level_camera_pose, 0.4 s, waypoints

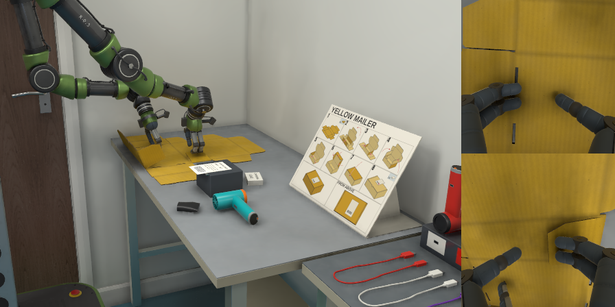R -141 609 1899, -6 99 13, 40 14 -91, 47, tips 0 -32 130, 12 31 130, -12 31 130. L -281 623 1972, 23 96 14, 38 4 -93, 47, tips 0 33 130, 12 -31 131, -12 -31 130. Base. Camera 1429, 0 31 95, 100 0 0
R465652725494599513540514409047t500500500i500500500m500500500 L430656743523596514538504407047t500500500i500500500m500500500 B500500500

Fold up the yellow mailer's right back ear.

R465654725494599513540514409046i500499500m500499500 L429659743522596516539506408057t500511504i500501500 B500500501
